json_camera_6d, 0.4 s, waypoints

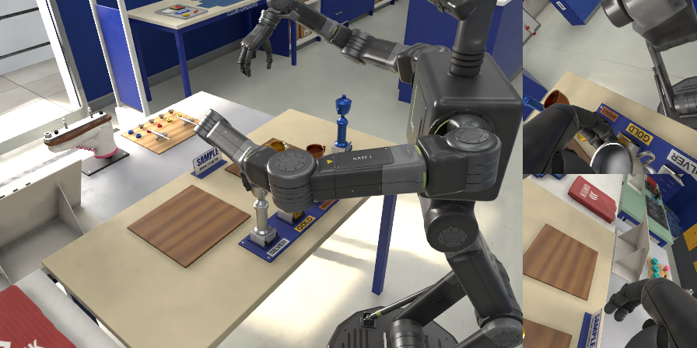R -11 -344 1447, 5 81 58, -81 37 -45, 69, tips 15 5 124, 23 89 126, 7 88 126, -10 40 66, -21 39 60. L -5 25 1203, 6 81 58, -91 28 -29, 48, tips 15 -15 124, 24 -77 125, 7 -78 125, -10 -42 56, -22 -41 51. Base. Camera 926, -6 -82 -58
{"right": {"position": [-0.011, -0.344, 1.447], "rotation": [0.585, 0.444, -0.679, -0.809, 0.373, -0.454], "gripper": 0.069, "thumb": [0.015, 0.005, 0.124], "index": [0.023, 0.089, 0.126], "middle": [0.007, 0.088, 0.126], "ring": [-0.010, 0.040, 0.066], "little": [-0.021, 0.039, 0.060]}, "left": {"position": [-0.005, 0.025, 1.203], "rotation": [0.400, 0.515, -0.758, -0.914, 0.278, -0.294], "gripper": 0.048, "thumb": [0.015, -0.015, 0.124], "index": [0.024, -0.077, 0.125], "middle": [0.007, -0.078, 0.125], "ring": [-0.010, -0.042, 0.056], "little": [-0.022, -0.041, 0.051]}, "base": [0.000, 0.000, 0.000]}

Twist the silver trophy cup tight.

{"right": {"position": [-0.011, -0.343, 1.445], "rotation": [0.585, 0.444, -0.678, -0.809, 0.373, -0.453], "gripper": 0.069, "thumb": [0.015, 0.003, 0.124], "index": [0.024, 0.089, 0.126], "middle": [0.007, 0.088, 0.125], "ring": [-0.010, 0.040, 0.066], "little": [-0.021, 0.039, 0.060]}, "left": {"position": [-0.005, 0.017, 1.194], "rotation": [0.626, 0.420, -0.657, -0.778, 0.395, -0.488], "gripper": 0.054, "thumb": [0.014, -0.012, 0.124], "index": [0.024, -0.081, 0.125], "middle": [0.007, -0.080, 0.125], "ring": [-0.011, -0.043, 0.056], "little": [-0.021, -0.041, 0.051]}, "base": [0.000, 0.000, 0.000]}
